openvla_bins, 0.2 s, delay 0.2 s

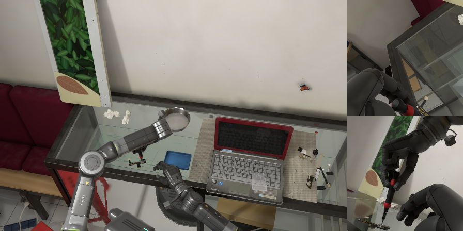R -70 251 1618, -60 0 80, -15 -98 -11, 20, tips 15 29 125, 24 64 126, 6 64 125, -10 40 66, -21 39 60. L -150 149 1628, -1 62 79, 98 15 -10, 8, tips 14 -35 124, 24 -59 127, 6 -56 125, -10 -43 56, -22 -42 51. Camera 1422, -5 -66 -75

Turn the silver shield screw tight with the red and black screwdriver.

128 128 128 128 128 128 52 128 128 128 128 128 128 128 128 128 128 128 128 128 128 128 127 129 129 128 127 127 0 128 128 128 128 128 128 128 128 128 128 128 128 128 128 128
